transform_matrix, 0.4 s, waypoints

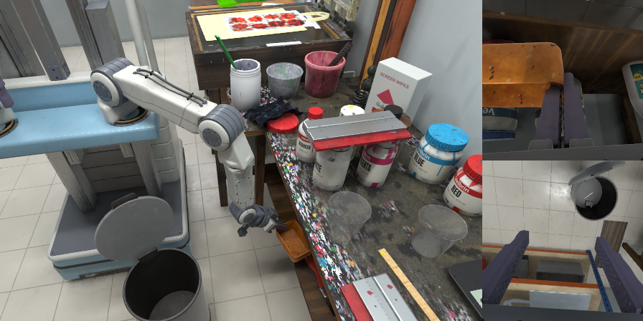R 545 10 1008, 0 0 -100, 0 100 0, 80. L 473 633 374, -18 62 -76, -96 -28 0, 2. Camera 1087 389 1285, -73 12 -67, 18 98 -2
right matrix: -1.000 0.000 0.000 0.545 0.000 1.000 0.000 0.010 0.000 0.000 -1.000 1.008; gripper: 0.080
left matrix: 0.209 -0.960 -0.185 0.473 -0.730 -0.279 0.624 0.633 -0.650 0.004 -0.760 0.374; gripper: 0.002

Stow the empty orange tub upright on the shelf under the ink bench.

right matrix: -1.000 0.000 0.001 0.545 0.000 1.000 0.000 0.010 -0.001 0.000 -1.000 1.008
left matrix: 0.400 -0.880 -0.254 0.399 -0.667 -0.470 0.578 0.694 -0.629 -0.062 -0.775 0.326; gripper: 0.000
